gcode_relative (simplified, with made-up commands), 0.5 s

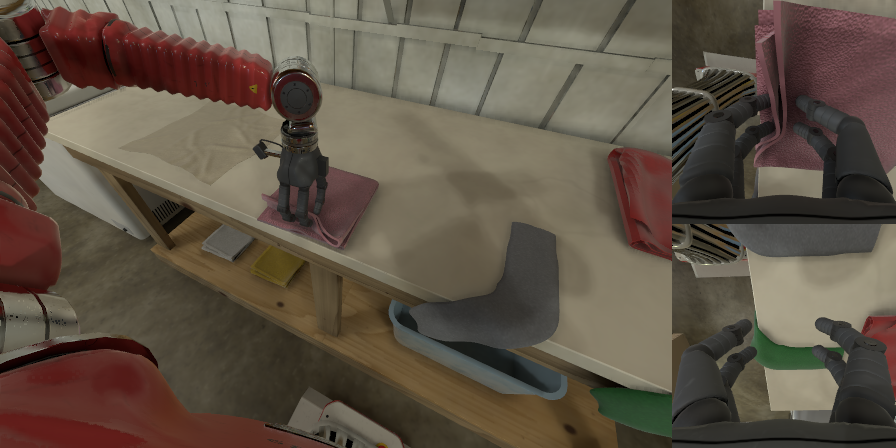R 459 -300 157, 0 0 -100, 100 0 0, 70, tips 18 -43 147, 18 43 147, -18 43 147, -18 -43 147. L 428 269 35, -8 -1 -100, 99 10 -8, 23, tips 18 20 146, 18 -19 146, -18 -19 146, -18 20 146. Camera 110 36 437, 59 30 -75, 46 -89 0

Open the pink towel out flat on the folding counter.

T1 G91 G1 X0.0 Y0.0 Z0.0 A0.0 B0.0 C0.0 S70.3
T2 G91 G1 X-2.2 Y-0.6 Z-3.3 A-0.6 B3.9 C0.0 S0.0
T2 M100 (thumb) 0.0 -32.3 -14.9
T2 M100 (index) 0.0 41.2 -24.9
T2 M100 (middle) 0.0 41.9 -25.3
T2 M100 (ring) 0.0 -42.4 -24.1
